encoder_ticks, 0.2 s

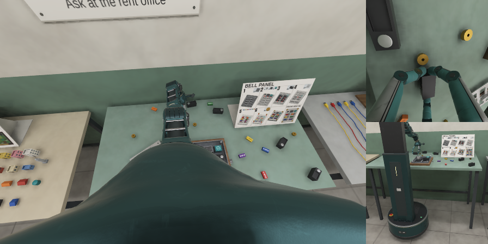R joints 1 46 31 -20 -59 -152, 587 -48 879, -31 -2 -95, -86 43 27, 47, tips 0 -11 153, 10 6 153, -64 37 152. Torso joints 788. Base. Head -7 62. Camera 94 -7 1664, 47 -5 -88, -12 -99 0
2063,2571,2401,1825,1380,322,47,0,-11,153,10,6,153,-64,37,152,788,0,0,2048,1972,2754

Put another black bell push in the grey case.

2060,2528,2527,1827,1308,305,33,0,-8,152,8,5,152,-45,25,154,788,0,0,2048,1972,2754
